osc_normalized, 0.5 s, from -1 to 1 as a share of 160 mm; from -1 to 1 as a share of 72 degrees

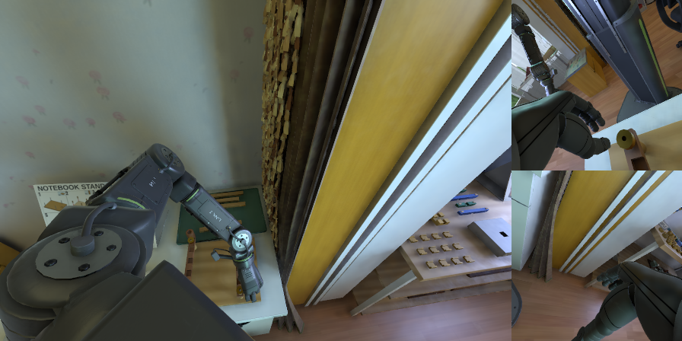R 223 -260 735, -9 -3 -100, 95 29 -10, 81, tips 13 -10 103, 18 89 104, 3 90 105, -11 90 102, -24 88 86. L 259 182 863, 0 0 -100, 52 85 0, 16, tips 12 -25 105, 20 -54 105, 5 -54 105, -8 -34 56, -18 -33 50. Base. Head 35 45. Camera 119 47 1597, 58 41 -70, 58 -81 0

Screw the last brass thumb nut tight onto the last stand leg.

[0.000, 0.000, 0.000, 0.000, 0.000, 0.000, -1.00, 0.000, 0.000, 0.000, 0.000, 0.000, 0.000, 0.000, 0.000, 0.000, 0.000, 0.000, 0.000, 0.000, 0.000, 0.000, -0.011, 0.048, 0.003, 0.000, -0.002, 0.279, 0.22, 0.000, 0.013, 0.000, 0.000, -0.012, 0.000, 0.000, -0.016, 0.000, 0.000, 0.000, 0.000, 0.000, 0.000, 0.000, 0.000, 0.000, 0.000, 0.000, 0.000]
